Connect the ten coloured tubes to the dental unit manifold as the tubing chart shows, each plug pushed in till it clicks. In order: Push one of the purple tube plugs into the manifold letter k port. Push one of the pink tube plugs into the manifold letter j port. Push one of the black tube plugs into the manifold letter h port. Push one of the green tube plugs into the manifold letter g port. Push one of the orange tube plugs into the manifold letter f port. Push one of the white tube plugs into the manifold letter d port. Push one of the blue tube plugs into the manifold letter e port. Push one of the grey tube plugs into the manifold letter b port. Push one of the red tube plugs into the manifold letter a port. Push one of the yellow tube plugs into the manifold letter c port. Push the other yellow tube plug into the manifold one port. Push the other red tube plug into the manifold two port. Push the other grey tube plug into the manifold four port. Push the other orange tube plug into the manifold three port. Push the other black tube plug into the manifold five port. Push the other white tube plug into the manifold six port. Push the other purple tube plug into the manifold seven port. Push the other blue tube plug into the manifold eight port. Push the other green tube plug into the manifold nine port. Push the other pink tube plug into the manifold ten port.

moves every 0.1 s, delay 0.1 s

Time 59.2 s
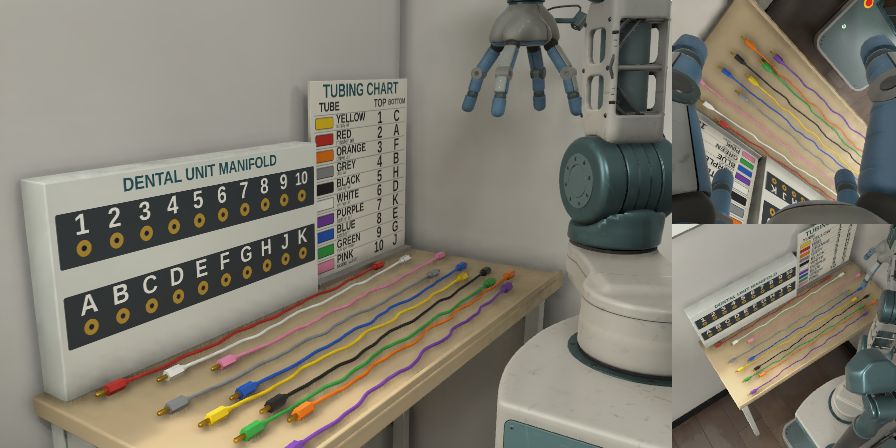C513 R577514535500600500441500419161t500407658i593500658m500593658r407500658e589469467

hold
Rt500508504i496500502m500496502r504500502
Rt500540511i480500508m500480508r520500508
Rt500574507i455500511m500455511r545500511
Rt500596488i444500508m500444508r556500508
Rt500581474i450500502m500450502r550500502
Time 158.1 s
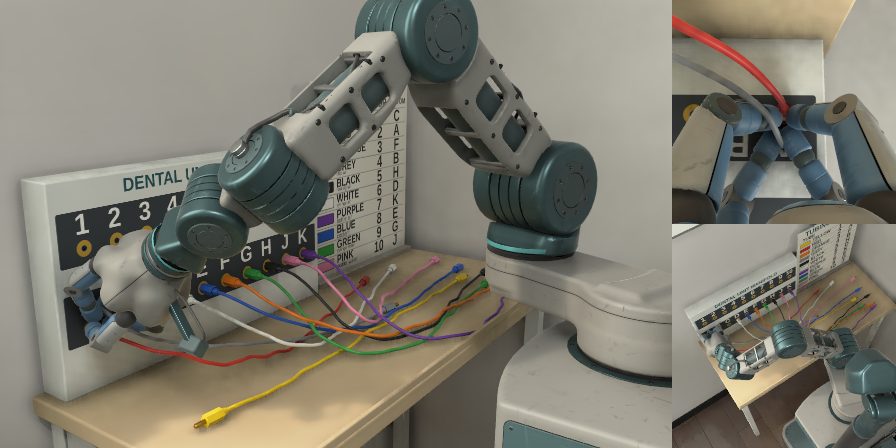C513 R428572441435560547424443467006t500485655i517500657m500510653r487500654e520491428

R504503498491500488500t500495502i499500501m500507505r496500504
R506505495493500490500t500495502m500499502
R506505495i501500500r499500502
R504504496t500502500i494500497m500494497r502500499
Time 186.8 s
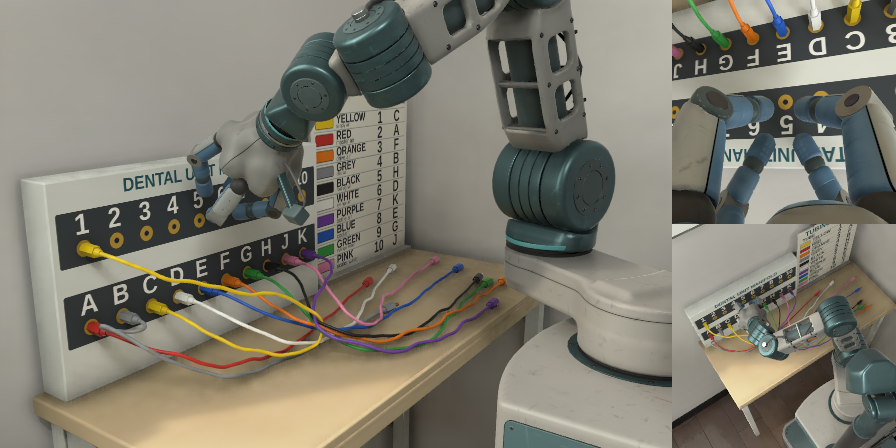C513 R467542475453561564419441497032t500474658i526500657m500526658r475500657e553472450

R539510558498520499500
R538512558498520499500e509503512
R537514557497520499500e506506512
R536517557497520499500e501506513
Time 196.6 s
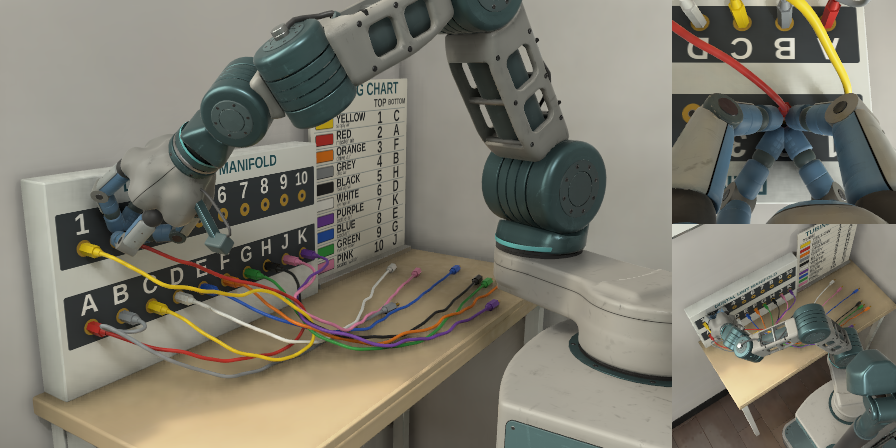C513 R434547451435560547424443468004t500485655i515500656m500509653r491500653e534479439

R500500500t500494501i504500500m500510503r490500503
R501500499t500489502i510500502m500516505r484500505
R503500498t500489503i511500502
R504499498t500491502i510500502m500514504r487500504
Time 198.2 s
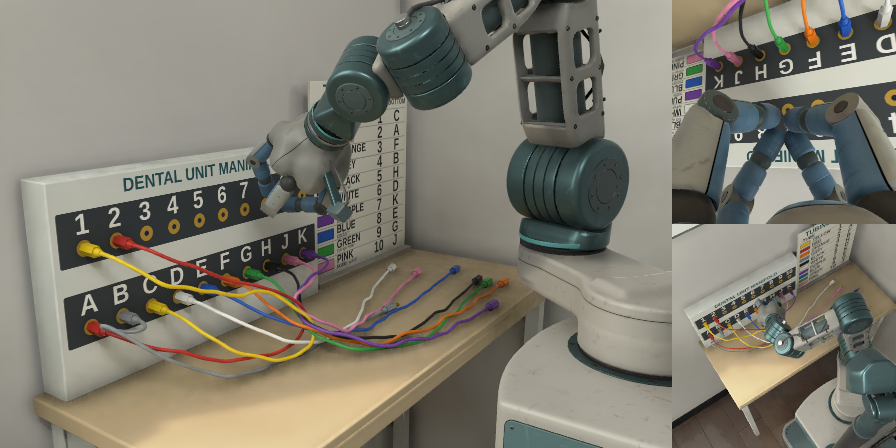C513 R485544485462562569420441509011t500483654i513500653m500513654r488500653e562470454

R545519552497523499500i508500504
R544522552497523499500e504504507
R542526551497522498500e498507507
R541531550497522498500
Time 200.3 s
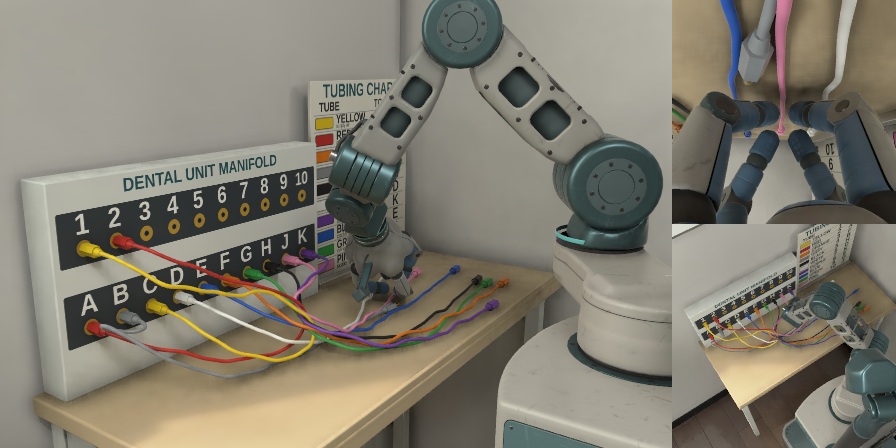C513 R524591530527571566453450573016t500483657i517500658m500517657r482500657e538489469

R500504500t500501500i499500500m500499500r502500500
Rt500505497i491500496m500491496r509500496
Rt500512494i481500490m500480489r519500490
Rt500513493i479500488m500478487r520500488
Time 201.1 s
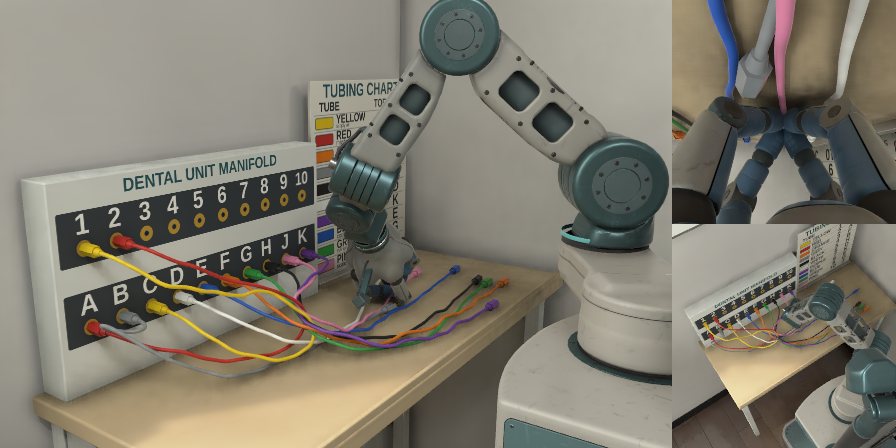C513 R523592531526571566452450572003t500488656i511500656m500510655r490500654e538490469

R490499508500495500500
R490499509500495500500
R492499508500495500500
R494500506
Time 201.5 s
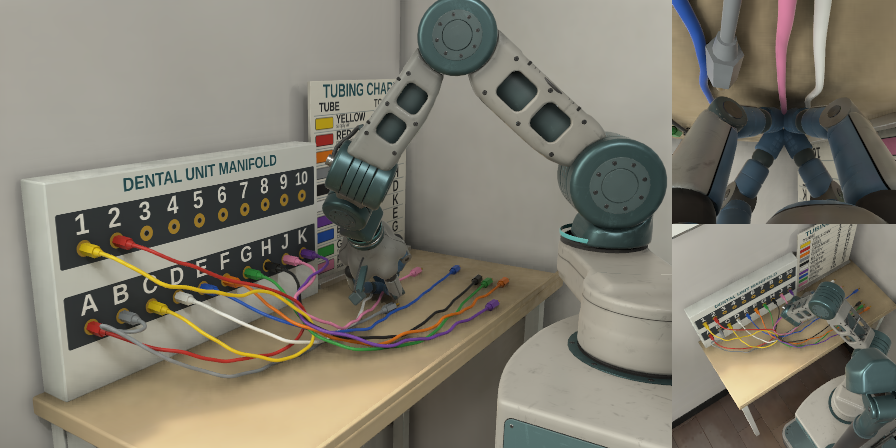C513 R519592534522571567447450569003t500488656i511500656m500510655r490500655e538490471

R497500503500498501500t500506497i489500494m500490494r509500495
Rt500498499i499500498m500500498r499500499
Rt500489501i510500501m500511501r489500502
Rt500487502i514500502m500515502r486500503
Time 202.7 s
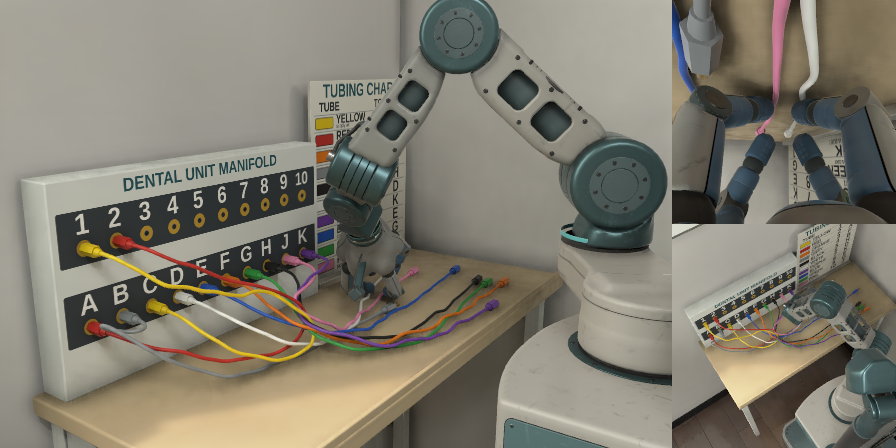C513 R518590536519571568446450568034t500472658i525500657m500526657r474500657e539489471

R499486500t500501500i510500503
R500480500t500502499i502500501
R501482500t500502499i495500499
R500490500t500502499i493500498
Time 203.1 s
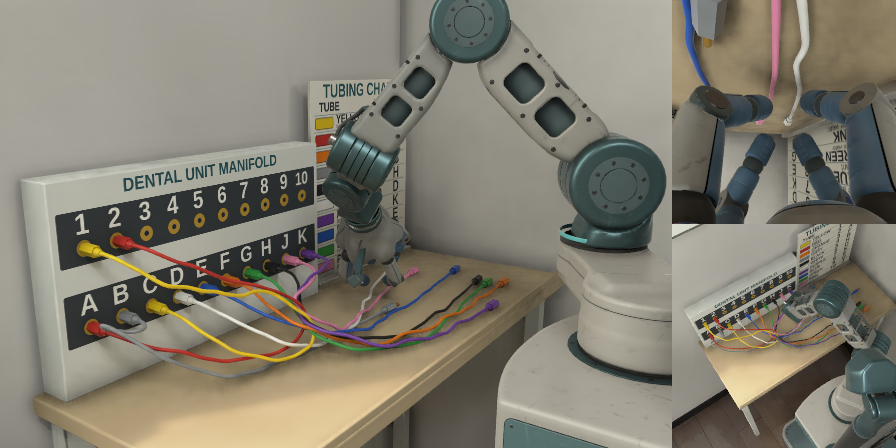C513 R518583535519571568446450568033t500474658i531500659m500526657r474500657e543485470

Rt500501500
Ri497500499
hold
R500500499
R501496495500503500500
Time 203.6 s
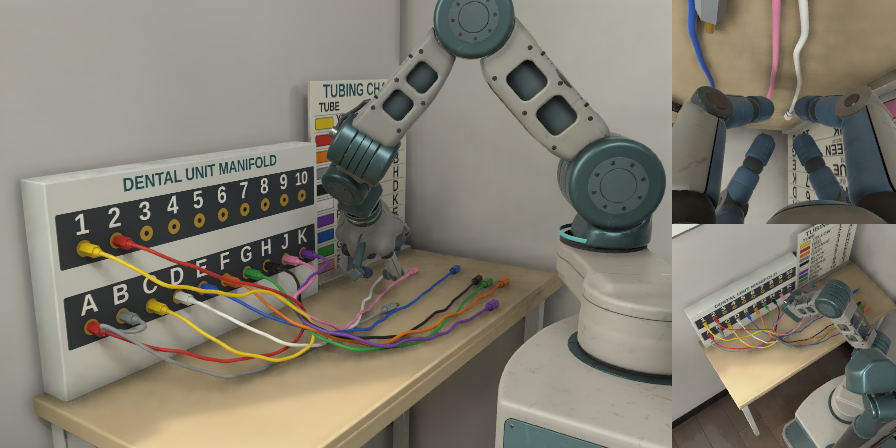C513 R518583535519571568446450568032t500474658i526500657m500526657r474500657e543485470

R502491488500507500500
R501489472500514500500
R500491458500519499500
R497498451500522499500
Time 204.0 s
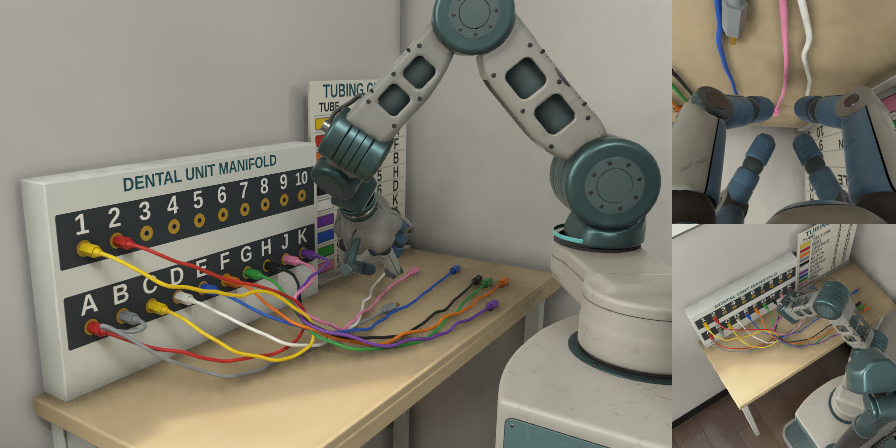C513 R519579525531571563459450576032t500475658i526500657m500526657r474500657e540484465

R497506453500522499500
R498512467500518499500
R499513483500512499500
R500509494
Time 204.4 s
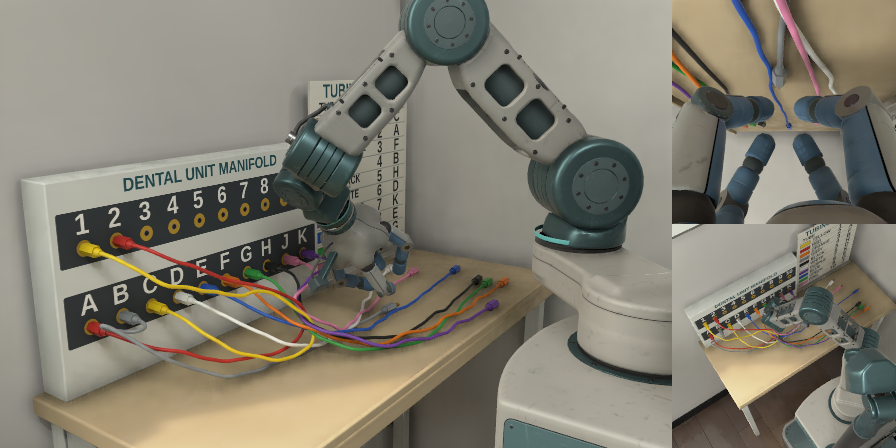C513 R518583510546570554478450584032t500475658i526500657m500526657r474500657e530488461

R500504498500502500500
hold
hold
hold
R497504498t500512500i488500500m500488500r511500500
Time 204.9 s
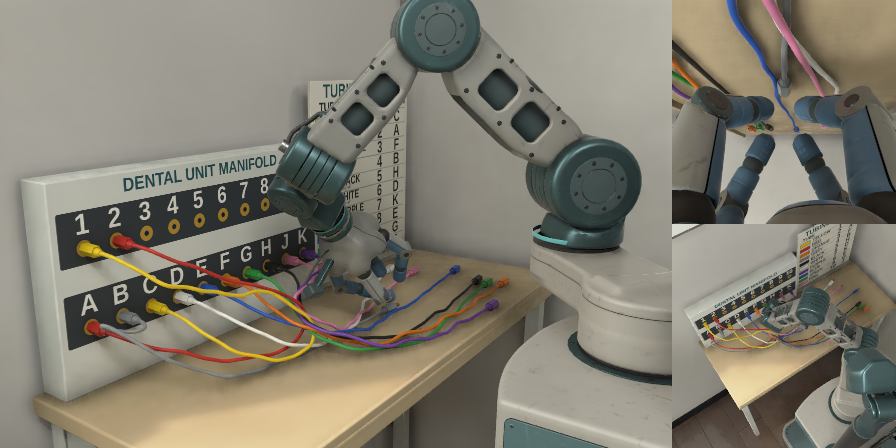C513 R518584510547570553480450584032t500475658i526500657m500526657r474500657e529489461

R495510496500499501500
R496514496t500506500i489500500m500489500r511500500e497509498
R499514498t500504500r505500500e496512500
R500512500t500504498i497500498m500497498r503500498
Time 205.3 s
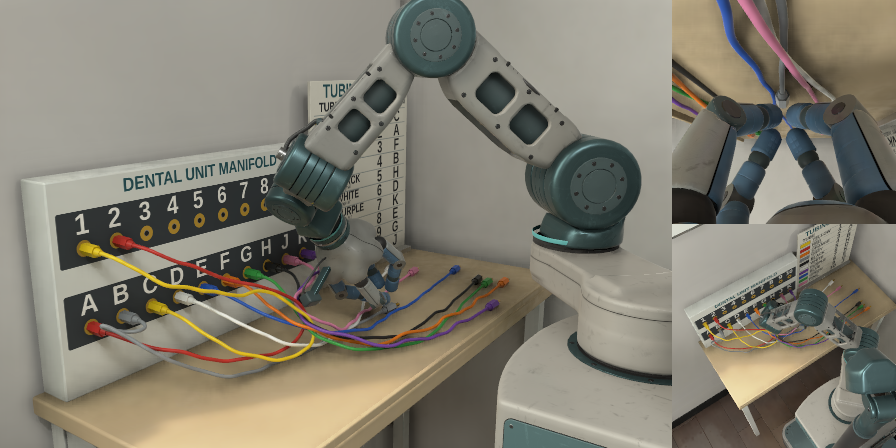C513 R516588508546571554479450584011t500485658i514500658m500514658r485500657e527493460

R500511500t500506497i494500496m500494496r505500496
R500508500t500500499i499500498m500499498r501500498
R499504500t500492501i508500501m500508501r493500501
R500501500t500487501i513500502m500513502r488500502
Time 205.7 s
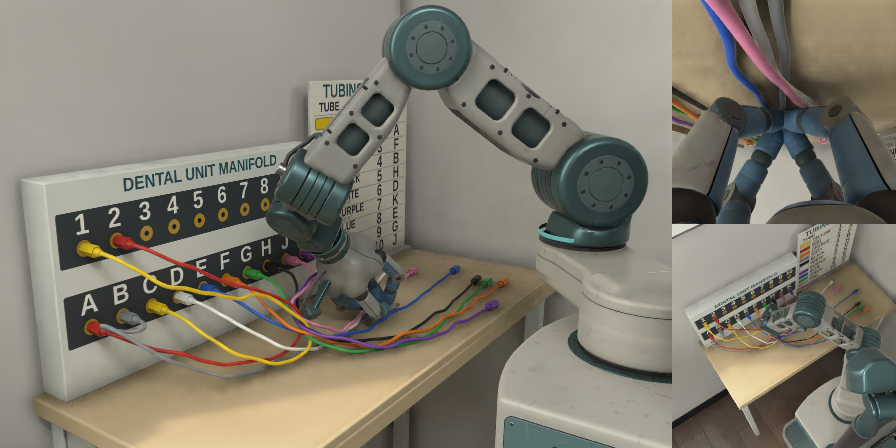C513 R516592508546571554479450584006t500487656i512500656m500512656r487500656e526494460

R501500499t500489501i513500502m500512502r489500502
R501499499t500491501i512500501
R501499498t500492501i510500501m500503500
R501499498t500493502
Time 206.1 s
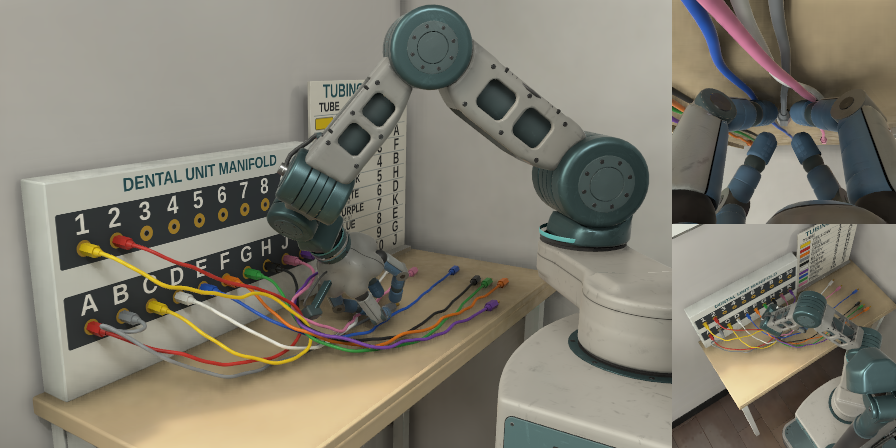C513 R517591508546571554480450584030t500476656i524500656m500525658r475500658e527494460

R501499498t500494502i507500502r499500500
hold
hold
hold
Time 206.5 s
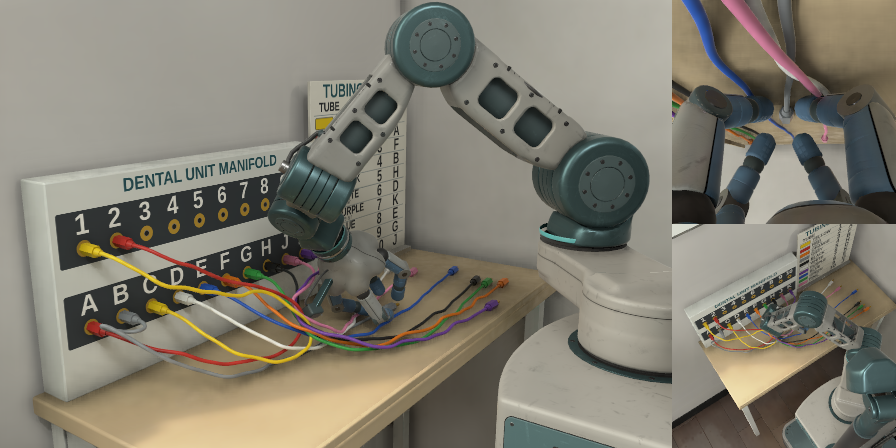C513 R517591508546571554480450584032t500474657i527500657m500525657r475500658e528493460

hold
hold
Ri503500502
R500500500
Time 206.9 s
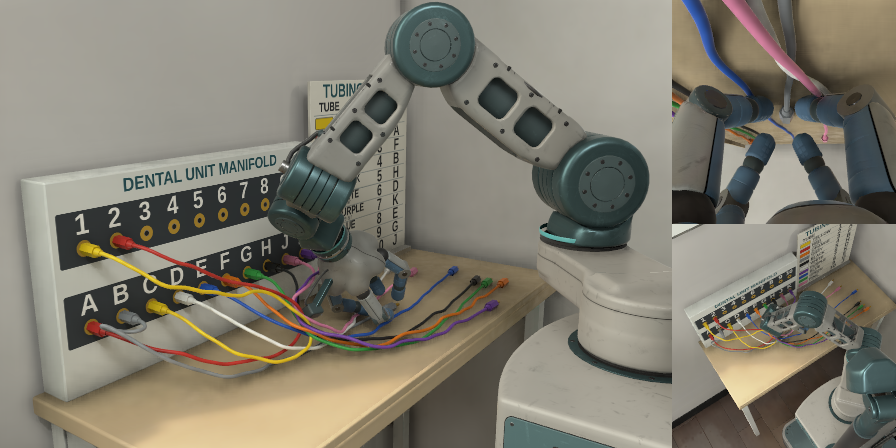C513 R517591508546571554480450584032t500474657i527500657m500525657r475500658e527493460

R502498503499500499500t500497502
R504496506i502500502
R505497509t500499501i501500501
R506499510t500502499
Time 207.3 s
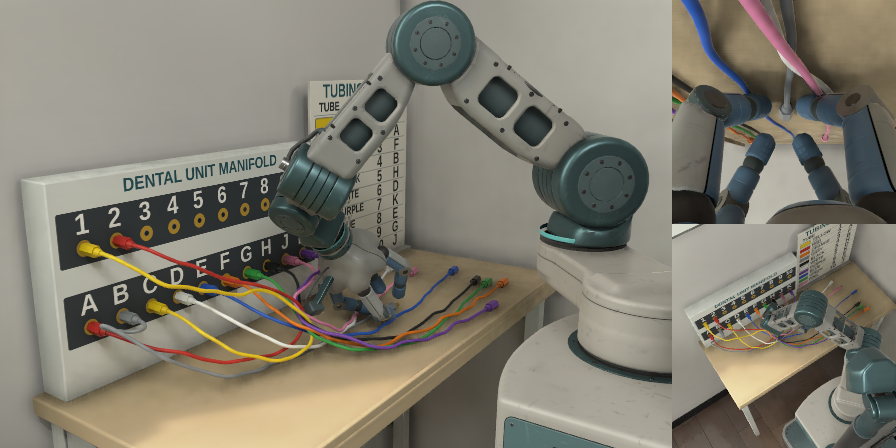C513 R518590510546571553479451584035t500471659i529500659m500525657r475500658e528493461

R505502507t500503499i497500499
R504504504t500508499i491500499m500495500r506500500
R502505502
R501505502t500507500i492500499m500495500r506500500
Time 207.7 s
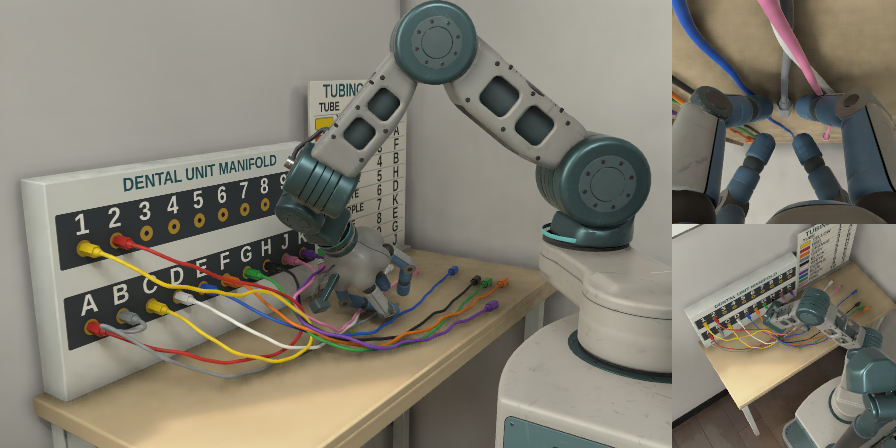C513 R520591512547571553479451584025t500478658i522500658m500522658r478500658e529493463

R500504501t500502499i497500498m500498499r502500499
R500503500t500508496i487500494m500488495r512500494
R500503500t500515492i477500488m500478488r522500488
Rt500519490i472500484m500474485r526500485
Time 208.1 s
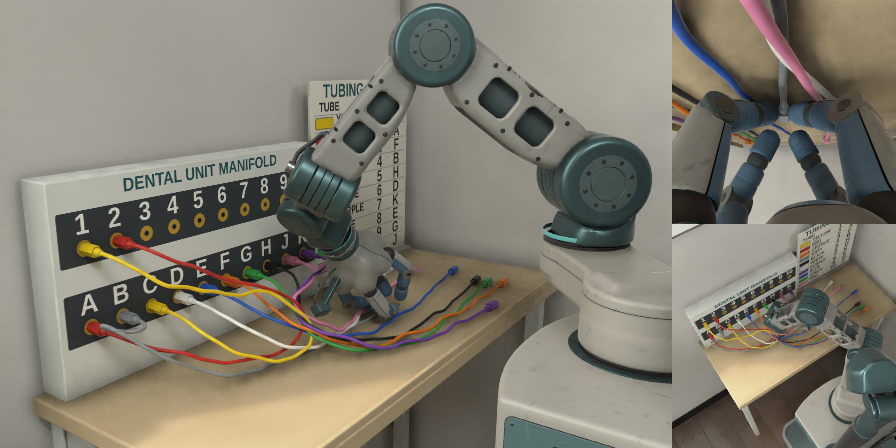C513 R520592512547571553479450584014t500482657i518500657m500514655r486500655e528494463

Ri472500483
Rt500519489i470500481m500479486r521500486
R500498500t500521487i468500478m500477483r523500483
R500495500i467500477
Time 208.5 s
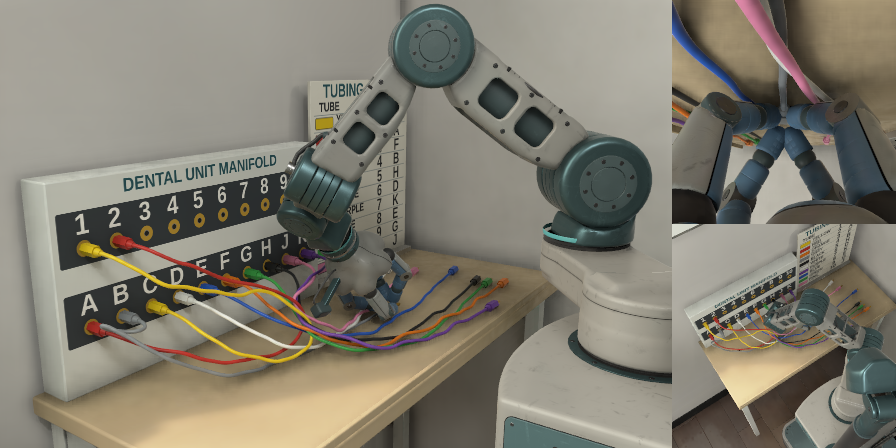C513 R520592512546571553479450584007t500483656i516500656m500509653r492500652e529493463

R500491500t500519489i471500481m500480486r520500486
R500490500t500513494i479500488m500488493r512500493
R500489500t500509497i485500493m500494497r506500497
R500489500t500509496
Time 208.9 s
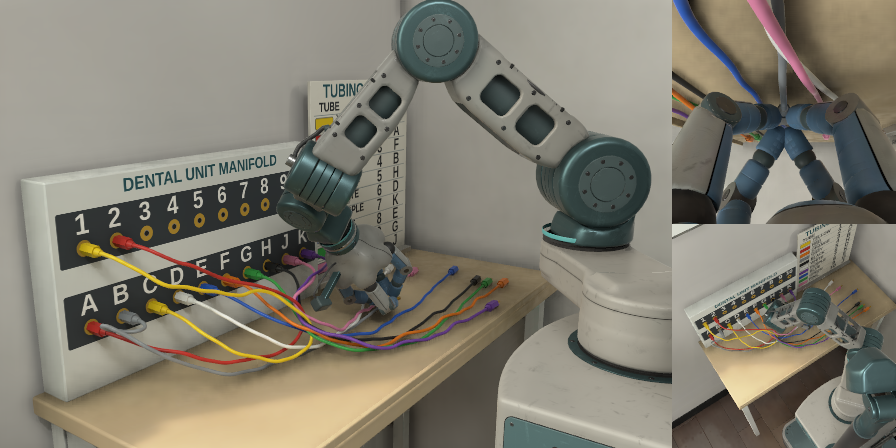C513 R520588512546571553479451584008t500483656i516500657m500510653r491500653e530491463

R500493500i484500492m500493496
Rt500510495m500492496r508500496
hold
hold
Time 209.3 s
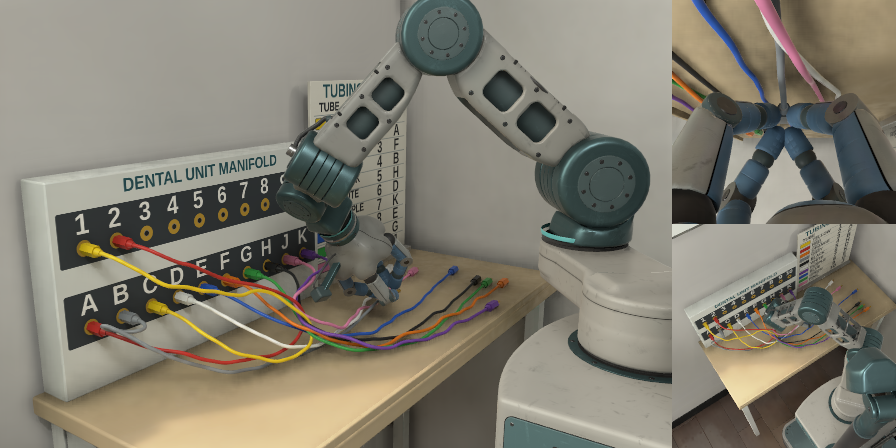C513 R520586512546571553479451584009t500483657i517500657m500511654r491500654e531490463

hold
hold
hold
hold
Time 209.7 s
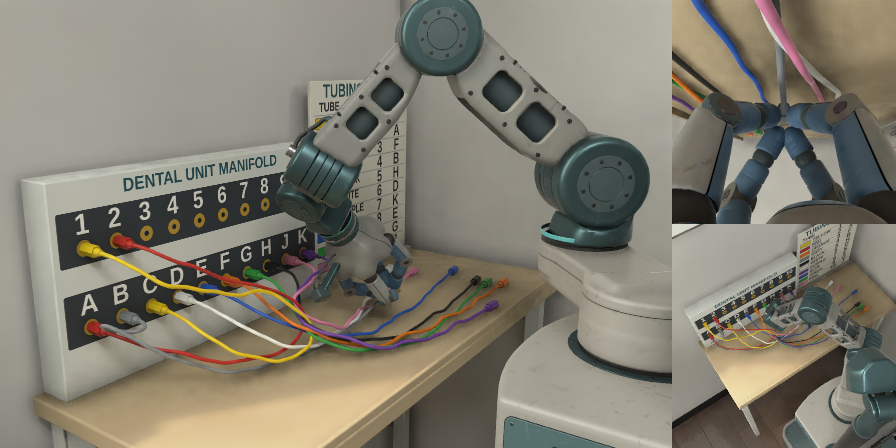C513 R520586512547571553479451584009t500483657i517500657m500511654r491500654e531490463

R501499499
R506496496
R511490491
R516475484500499500500
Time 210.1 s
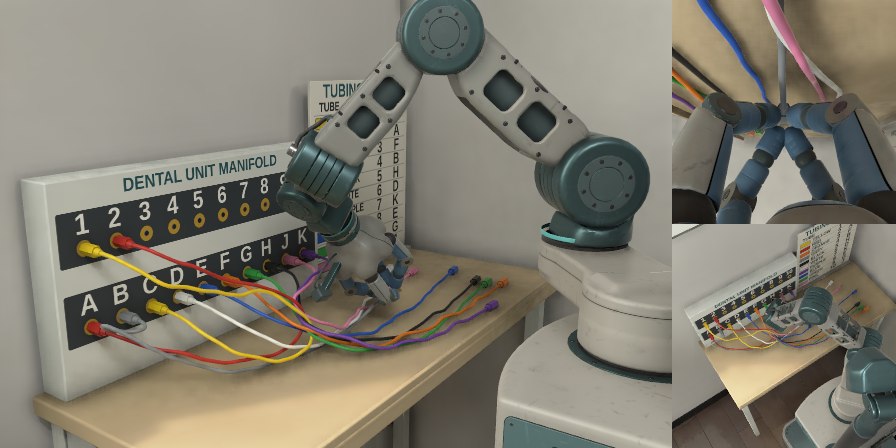C513 R522585511547571553479450584009t500483657i517500657m500511654r491500654e533488462

R516460478500497500500
R507449473500491500500t500512494i482500490m500490494r510500494
R495444470500484499500t500514493i478500488m500486492r513500492
R481446466500476499500t500516491i475500485m500483489r516500489
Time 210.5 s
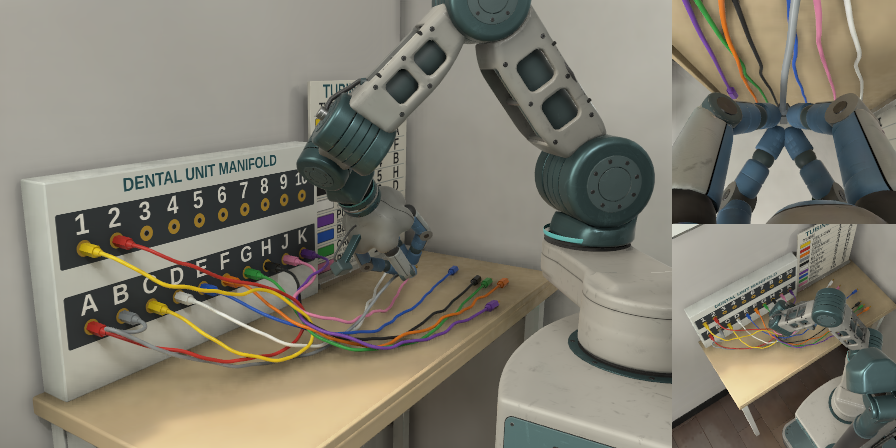C513 R526568502540571557472450582008t500483657i516500657m500510654r491500654e548476455

R471452464500471499500t500518490i472500482m500480487r519500487e521487486
R462460464501468499500t500520488i469500479m500478484r522500484
R455467463501467499500t500522486i466500476m500475481r525500481
R449474463501466499500t500522487r524500482
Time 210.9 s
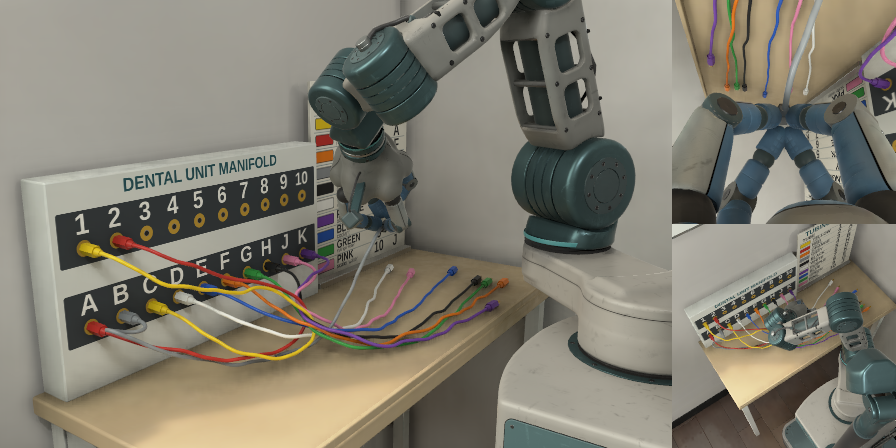C513 R512549487513571569440450563006t500484656i515500656m500509653r492500653e555471451

R446481464501466499500m500475482
R444488467501466500500i469500478
R442493469500466500500
R440499473500466500500
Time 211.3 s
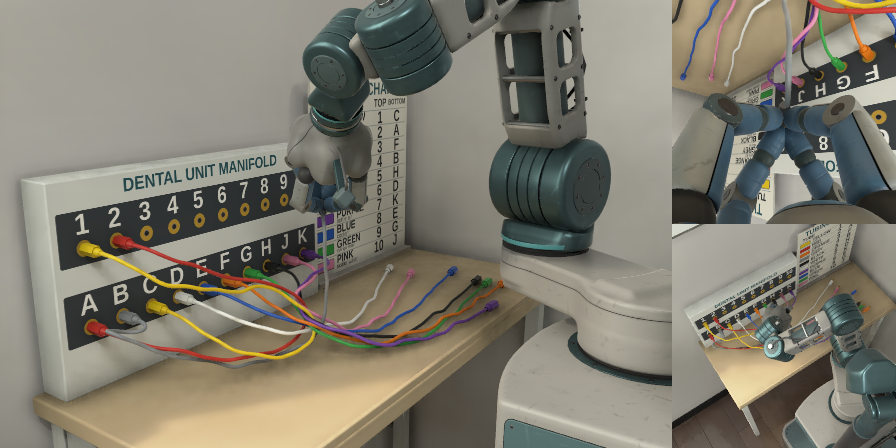C513 R485541472476571566416451522005t500485655i513500656m500509653r492500653e553470449

R438504477500466501500
R441510486500467501500
R447513493499471501500
R461512500499478501500
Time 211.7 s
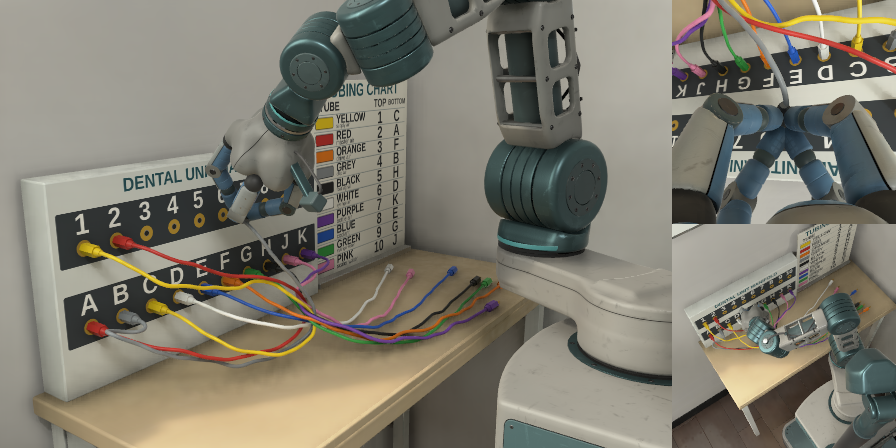C513 R463544465452571552413452487005t500485655i513500656m500509653r492500653e551471450

R476509502499485501500
R489504502499492501500
hold
R499500501
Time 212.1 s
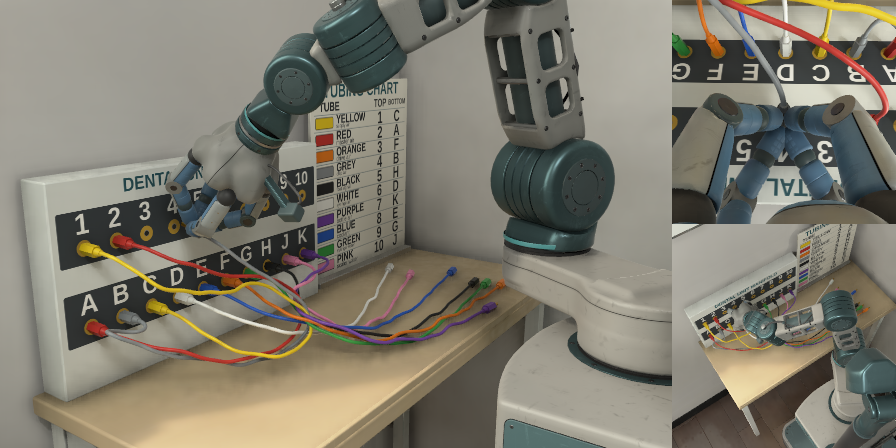C513 R454547465444571542417451472005t500485655i513500656m500509653r492500653e551471452

hold
hold
hold
hold
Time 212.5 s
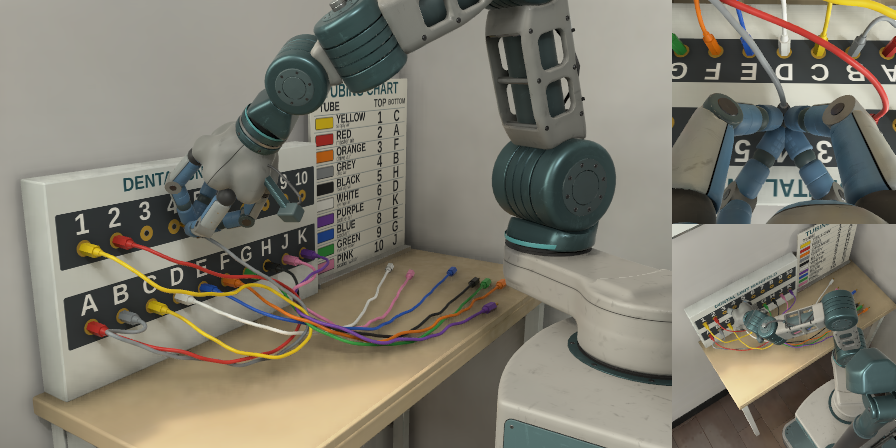C513 R454547466443571542418451472005t500485655i513500656m500509653r492500653e551471452

hold
hold
R497500501497500497500
R495500503495500494500
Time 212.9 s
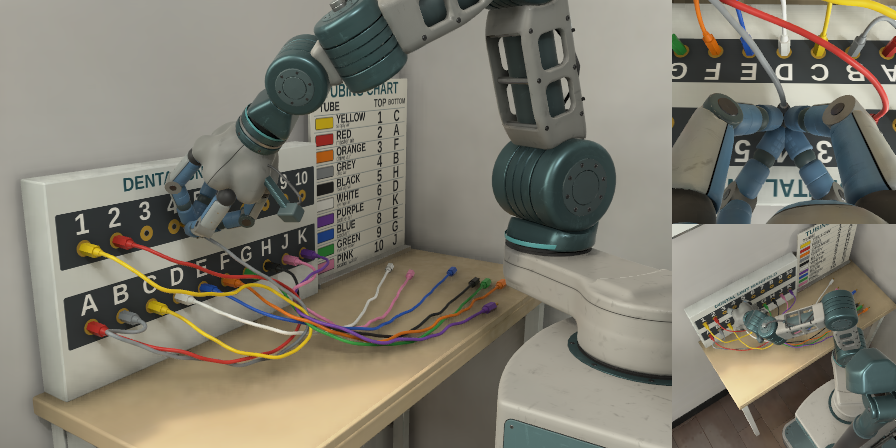C513 R454547465443571541417451472005t500485655i513500656m500509653r492500653e550471452

R494499504497500495500
R495499503
R496500502
R495500503
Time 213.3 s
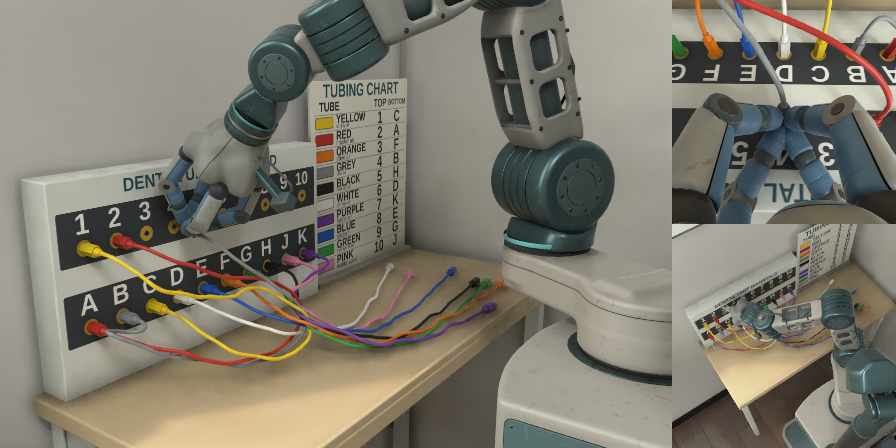C513 R451547467448576539415455474005t500485655i513500656m500509653r492500653e548471453

R495499504
R496497504
R495495505
R493495507
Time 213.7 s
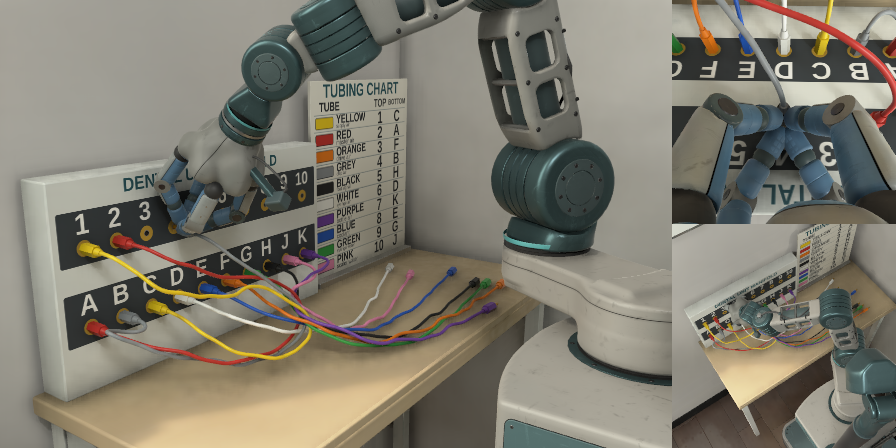C513 R450547468448576538415455474005t500485655i514500656m500509653r492500653e547472453

R491496508
R491497508501500502500
R494498507506501510500
R496499505511501516500
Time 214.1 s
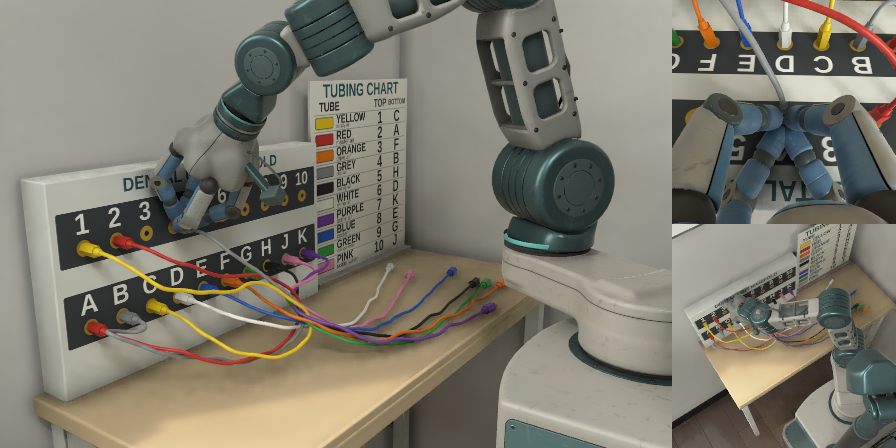C513 R448546470447576539415454473005t500485656i514500656m500509653r492500653e547472453

R498498503509500513500
R497497504504500507500
R496497505
hold
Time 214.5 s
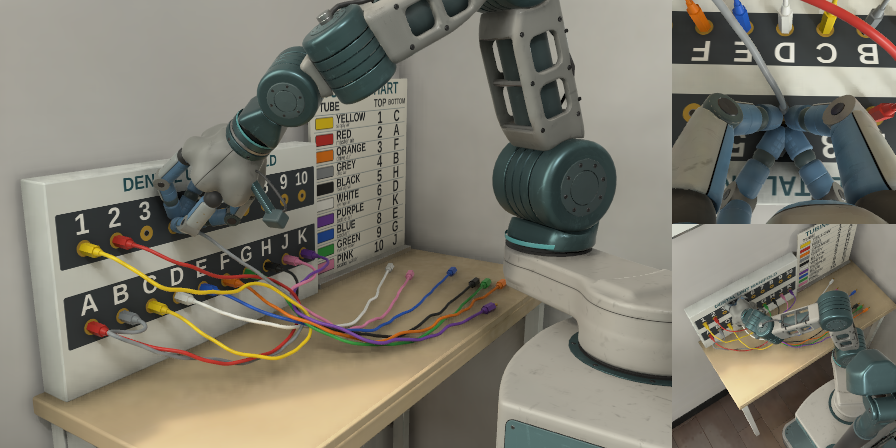C513 R448547470438565545422447469005t500485656i514500656m500509653r492500653e548472451

hold
R497499503t500518489i471500480m500479485r521500485
R499500501t500507495i486500490m500492494r507500494
R500500500t500495501i504500499m500510503r489500503
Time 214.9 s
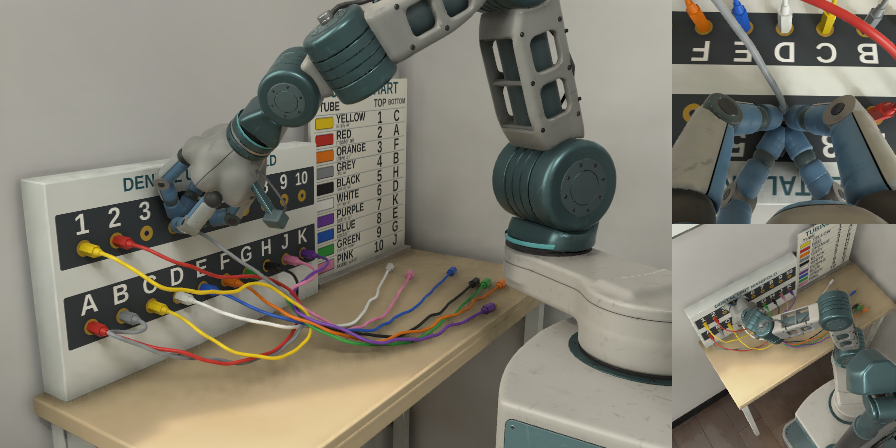C513 R448547470438564545422446469006t500485656i514500656m500509653r492500653e548472451

R501500499t500490502i511500501m500516504r483500505
R503500498t500489503i512500502m500514504
R505499497t500490502i512500502m500511503r489500503
R509495497t500497501i504500501m500509503r491500503
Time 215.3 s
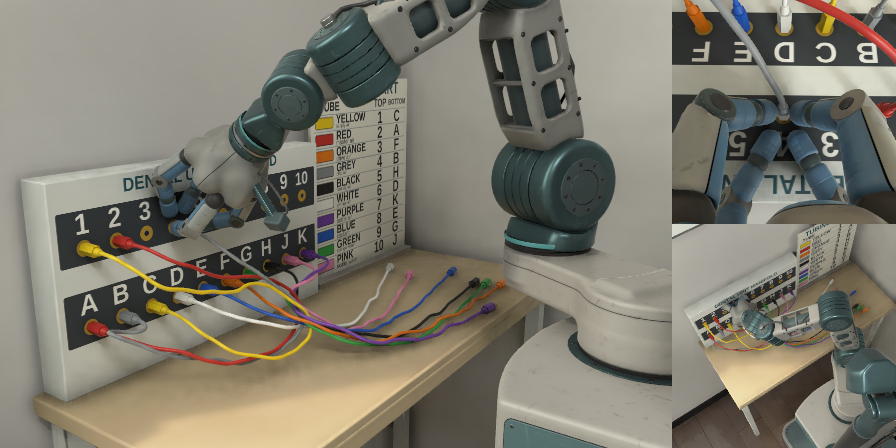C513 R449546469437563546422445469030t500473658i526500657m500522656r478500656e548472451

R516492497t500501500m500507502r493500502
R532489502500502500500i498500500m500501501r498500501
R546488509500503500500m500499500r501500500
R556490519500508500500m500498499r502500499
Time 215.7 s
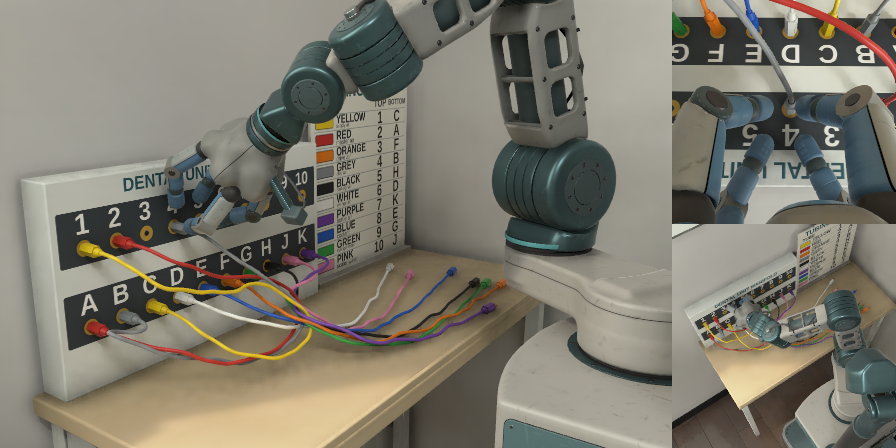C513 R459543469438563547422445470034t500474658i526500658m500527658r473500658e559469455

R560493526499513500500
R560497530499517500500e534500514
R559500533499520500500
R559502535499522500500
